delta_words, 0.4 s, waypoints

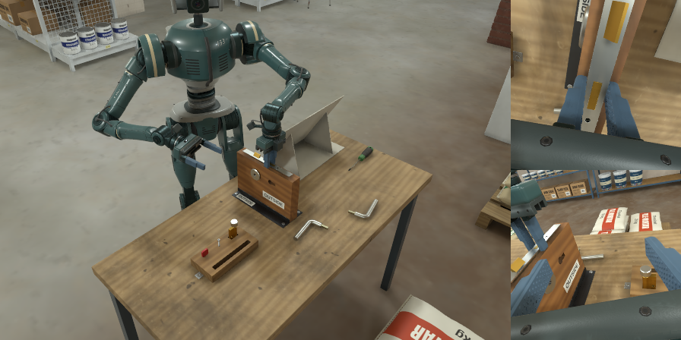R -159 862 1210, 88 16 -46, -46 -1 -89, 102. L 52 918 1260, -3 100 0, 69 2 72, 22. Base. Camera 1131, 0 60 80, 100 0 0

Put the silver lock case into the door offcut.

R right 0 tipaway 0 L left 1 up 1 open 17 B500500500
